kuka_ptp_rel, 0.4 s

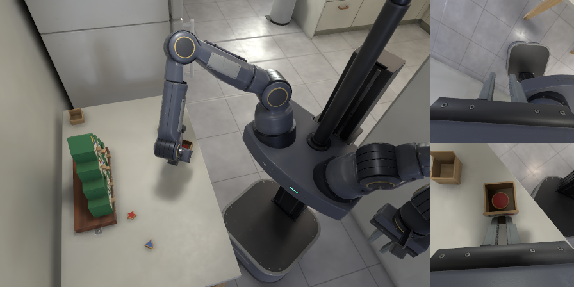R joints 32 52 21 103 118 -69 3, 352 -345 51, -42 -26 -87, -53 85 0, 13. L joints -46 -31 -42 130 -41 81 18, 236 323 295, 0 0 -100, 0 -100 0, 25. Torso joints 587. Base. Camera 743 190 1012, -45 -41 -80, -74 67 7

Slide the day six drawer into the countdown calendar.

R: PTP_REL {A1 1.27, A2 -3.63, A3 4.41, A4 -1.77, A5 0.36, A6 -6.10, A7 -15.55}
R: GRIP(7.4)
L: PTP_REL {A1 -0.04, A2 0.08, A3 -0.18, A4 0.04, A5 -0.05, A6 -0.16, A7 -0.03}
